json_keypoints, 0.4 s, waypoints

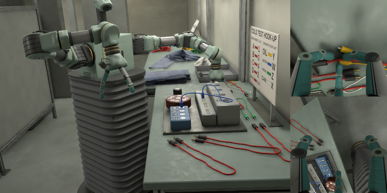R 475 -290 228, 26 -4 -97, -95 17 -26, 142, tips 0 -82 147, 71 41 147, -71 41 147. L 432 476 8, 1 0 -100, -82 57 0, 23, tips 0 20 131, 18 -10 132, -16 -8 128. Base. Camera 1385 -1048 561, -68 67 -29, 71 70 -8
{"right": {"points": [444.1, -285.5, 344.1, 551.8, -304.2, 249.1, 397.6, -276.7, 207.2], "thumb": [0.0, -81.9, 146.7], "index": [70.8, 40.8, 146.7], "middle": [-70.8, 40.8, 146.7]}, "left": {"points": [431.2, 475.8, 128.0, 414.6, 488.5, 7.9, 449.5, 464.1, 8.0], "thumb": [0.0, 19.8, 131.0], "index": [18.2, -10.1, 132.2], "middle": [-15.5, -7.6, 128.3]}, "base": [0.0, 0.0, 0.000]}

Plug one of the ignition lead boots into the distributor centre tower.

{"right": {"points": [444.5, -285.0, 344.2, 552.1, -303.7, 249.1, 397.9, -276.2, 207.3], "thumb": [0.0, -81.8, 146.7], "index": [70.7, 40.7, 146.8], "middle": [-70.7, 40.7, 146.8]}, "left": {"points": [431.4, 476.5, 122.6, 407.6, 493.3, 2.6, 455.4, 459.9, 2.6], "thumb": [0.0, 28.1, 133.5], "index": [20.5, -12.0, 132.7], "middle": [-25.1, -15.8, 135.4]}}
